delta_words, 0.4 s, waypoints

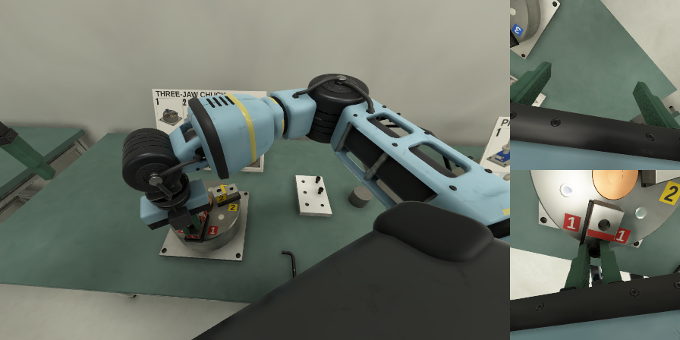R -147 373 180, 0 100 0, 91 0 41, 15. L -401 203 167, 0 100 -1, -90 0 -44, 110. Base. Head -26 46. Camera 506, 0 72 70, 100 0 0

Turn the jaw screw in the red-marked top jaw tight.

R cw 55 close 15 B500500500 E501500
